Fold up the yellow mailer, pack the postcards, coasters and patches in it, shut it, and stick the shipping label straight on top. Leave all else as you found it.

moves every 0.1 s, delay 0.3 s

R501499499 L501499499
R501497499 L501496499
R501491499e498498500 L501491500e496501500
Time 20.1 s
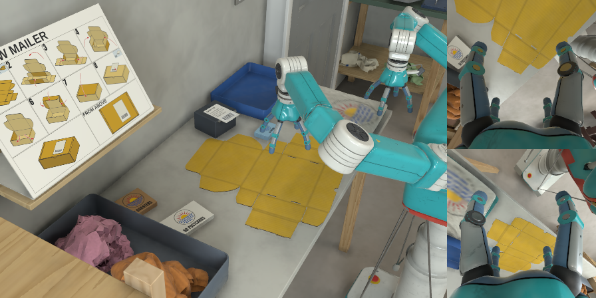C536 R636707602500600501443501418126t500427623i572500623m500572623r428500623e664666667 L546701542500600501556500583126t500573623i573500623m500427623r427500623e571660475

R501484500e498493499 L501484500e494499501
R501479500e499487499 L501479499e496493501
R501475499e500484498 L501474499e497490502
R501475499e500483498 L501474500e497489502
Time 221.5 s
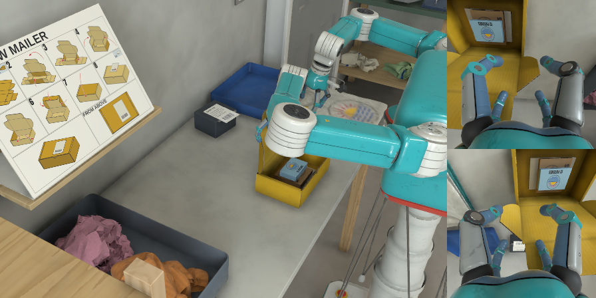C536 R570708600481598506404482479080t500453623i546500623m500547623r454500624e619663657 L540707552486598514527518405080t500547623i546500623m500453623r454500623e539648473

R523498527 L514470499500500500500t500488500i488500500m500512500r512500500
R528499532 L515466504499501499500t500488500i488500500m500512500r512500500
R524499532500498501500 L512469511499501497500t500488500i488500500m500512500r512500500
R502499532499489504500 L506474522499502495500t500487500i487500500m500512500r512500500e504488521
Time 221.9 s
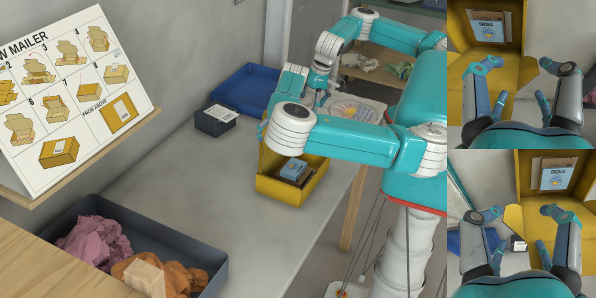C536 R572708603481598506404483479080t500453623i546500623m500547623r453500623e622663660 L541704552485598514527518405072t500542623i543500623m500457623r458500623e539646473

R481499532497480507500e527503515 L502477531499502494500t500496499i495500499m500505499r505500499e502493515
R472500532496477508500e522504511 L501479534499502494500t500488495i482500493m500518493r518500493e504496532
R470499531497477508500 L501482533498502495500t500499499i497500499m500503499r503500499e506496537
R470499532497476509500 L499490532496502496500t500490497i487500495m500513495r513500495
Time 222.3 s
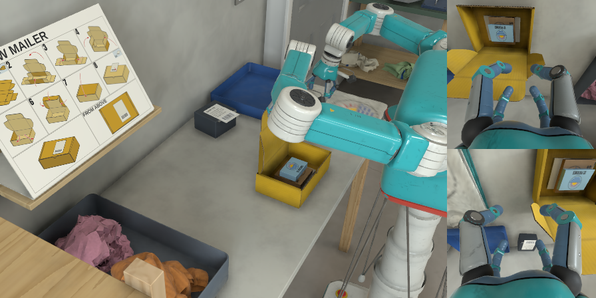C536 R579708617477597504406479473080t500453623i546500623m500547623r453500623e636664671 L546691557490599514525516405042t500527624i528500624m500471623r472500623e541640479

R473500530497477509500 L496497531494501498500t500502502i504500503m500497503r496500503
R484500519498486506500 L494501531493500500500t500496499i494500498m500506498r506500498
L495503529493499500500t500504502i506500503m500494503r494500503
L497508519495499500500t500503502
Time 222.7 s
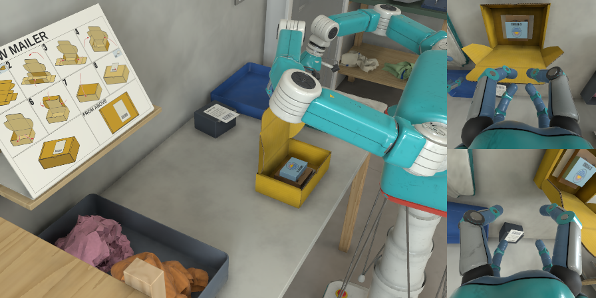C536 R565708631468594488424467444080t500453623i546500623m500547623r453500623e644666675 L545684571499599510524510403025t500520621i518500620m500482620r482500620e543638494

R501498499501500500500 L499515509
L499519502
L500519500
L501511500500500500500
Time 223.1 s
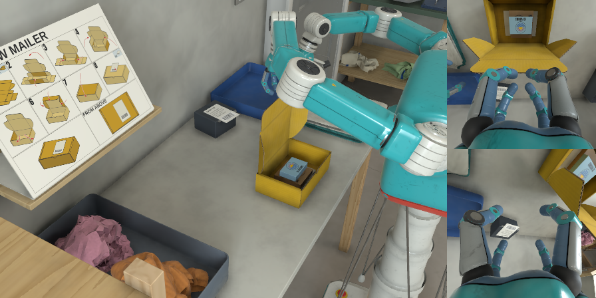C536 R561709635465592481434462436080t500453623i546500623m500547623r453500623e645668675 L543686583500600500524500403026t500520622i519500622m500481622r481500622e548641512

R502498499 L502503500
hold
hold
Lt500495500i497500501m500503501r503500501
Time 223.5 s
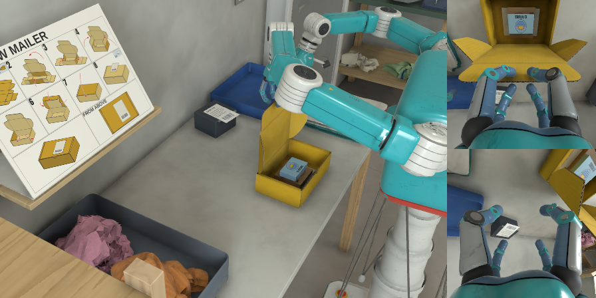C536 R561709635465592482434462435080t500453623i546500623m500547623r453500623e644668675 L542694584500600500524500403030t500522623i521500623m500478623r479500623e548645512

Lt500494500i496500501m500504501r504500501
Lt500494500i495500500m500505500r505500500
Lt500494500i494500500m500506500r506500500
Lt500494500i494500500m500506500r506500500
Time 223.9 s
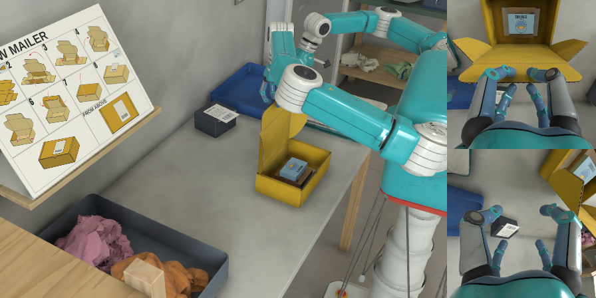C536 R561709635465592482434462435080t500453623i546500623m500547623r453500623e645668675 L542694584500600500524500403027t500519623i520500623m500479623r479500623e548645512

Lt500494500i494500500m500506500r506500500
Lt500494499i494500499m500506499r506500499
Lt500494499i494500499m500506499r506500499
Lt500497500i494500500m500506500r506500500
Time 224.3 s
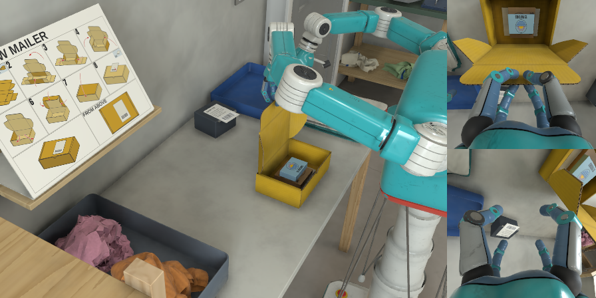C536 R561709635465592482434462435080t500453623i546500623m500547623r453500623e645668675 L542694584500600500525500403013t500512624i514500624m500485624r486500624e548645512

Lt500500499i495500500m500501500r501500500
Lt500496497i496500497m500505497r505500497
Lt500491495i490500493m500510493r511500493
Lt500488493i486500490m500515490r516500490
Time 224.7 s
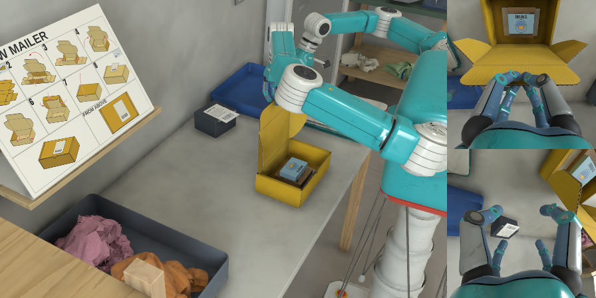C536 R561709635465592482434462435080t500453623i546500623m500547623r453500623e645668675 L542694584500600500525500403006t500509624i509500624m500490624r490500624e548645512

Lt500489494
L501498499m500513493
Lm500513493r514500492
hold
hold
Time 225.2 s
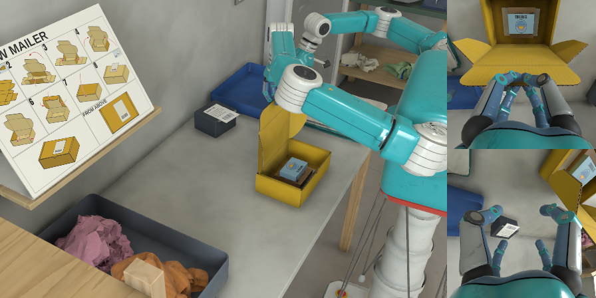C536 R561709635465592482434462436080t500453623i546500623m500547623r453500623e645668675 L542695584500600500524500403003t500507623i508500622m500491622r491500623e548645512

hold
hold
L500497499
hold
L501497500
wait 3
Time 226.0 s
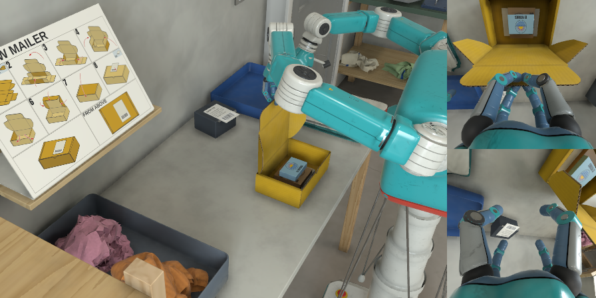C536 R561709635465592482434462435080t500453623i546500623m500547623r453500623e645668675 L542694584500600500525500403003t500507623i508500622m500491623r491500623e547645512

Le498508499
Le496518500
Le496523502
Le498522505
L502498500e499523505
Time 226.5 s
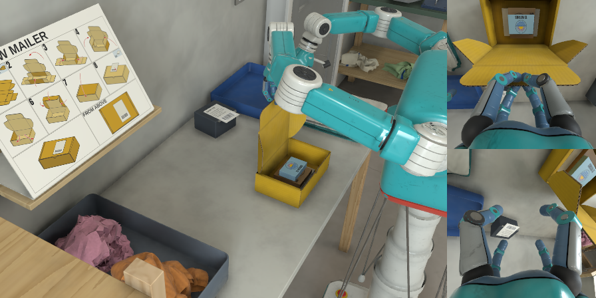C536 R561709635465592482434462435080t500453623i546500623m500547623r453500623e645668675 L542694584500600500525500403003t500507623i508500622m500491623r491500623e547646512

Re500498500 Le500524505
Re500497500 L502497500501501501500e501522505
L505499497503501505500e497514496
L510499494506500509500e492499486
